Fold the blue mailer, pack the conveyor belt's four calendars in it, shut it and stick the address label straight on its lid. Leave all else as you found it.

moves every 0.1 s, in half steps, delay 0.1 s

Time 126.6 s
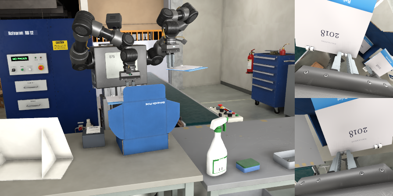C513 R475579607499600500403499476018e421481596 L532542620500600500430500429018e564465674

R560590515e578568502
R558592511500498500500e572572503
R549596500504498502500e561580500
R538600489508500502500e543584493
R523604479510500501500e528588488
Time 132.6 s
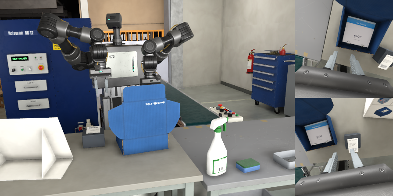C513 R436570590500600500404500473040e377481591 L505586610500600499404500472040e554494639

L600432530
L589440528
L552466516
L518488506
hold
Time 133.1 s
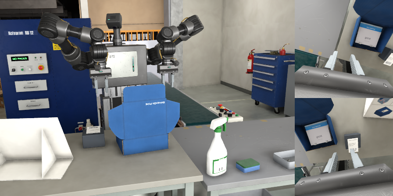C513 R437570591500600500404500473040e377481591 L528570617500600500404500472040e571484658

hold
hold
hold
R503498501 L503502501
R503500501
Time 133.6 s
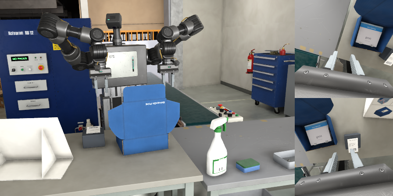C513 R436570590500600500404500473040e377481591 L528570617500600500404500472040e570484658

hold
R500500500
hold
R502498499500498500480 L501500502498502501490
R523482484498482497500 L507510484488514507500
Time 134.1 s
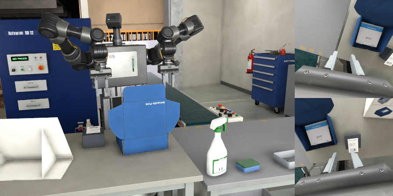C513 R437570590500600500404500473040e377481591 L528570616500600500404500472040e571484658

R554458462495458491500 L515524463473532514500
R578442451493444488500 L522536452466542518500
R584438449494442487500 L523536449464546522500
R580440447494442487500e542476515 L520534448462546523500
R575442446492440486500 L516532448461546521500
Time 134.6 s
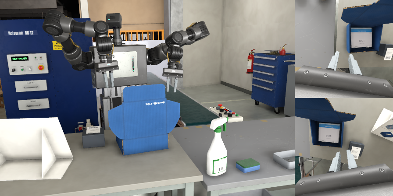C513 R451559581508600498420505440020e384478592 L531577607485597481401485502030e583495664

R578452443491440485500 L515532451461546521500e552570543
R580470440492440486500 L516532453461548521500
R584486435492440486500 L519532451461546521500
R590496432493440485500 L519532451461546521500
R586504434493442485500 L519530454462546523500
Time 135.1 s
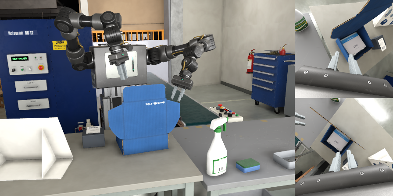C513 R472548565522598500465508407020e400475594 L536585594455581463416476549030e596514674

R580512440492442486500 L517528455462548523500
R569536460492440486500 L518528456461546521500
R558566484492440486500 L517530459461546521500
R536562497494458490500 L516530460461546521500
L516530460463544520500
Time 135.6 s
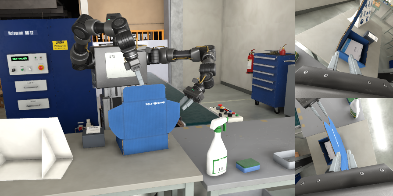C513 R492555553531595509520503402020e420486593 L541593582425557466451486586030e596530669

R498506501 L512520474474532516500
R497500502501500497500
hold
R499500503500500500500
R501500502 L500500500
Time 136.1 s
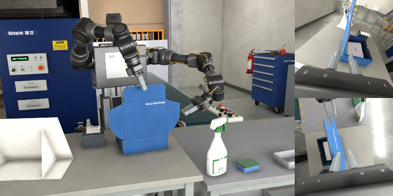C513 R494559553533594510528501404020e420488591 L543598577413542476473499596030e589540659

hold
L499500498
R499500498 L496500498
hold
hold
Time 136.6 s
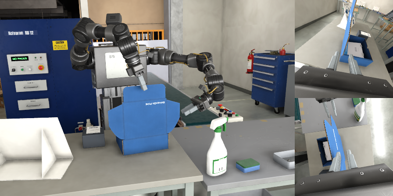C513 R494559553533594510527501404020e421488591 L543598576413542476472499596030e589540659

hold
L465500493
L428500485498498501490
L409500478
R497500499500500500540 L418498477499500498470
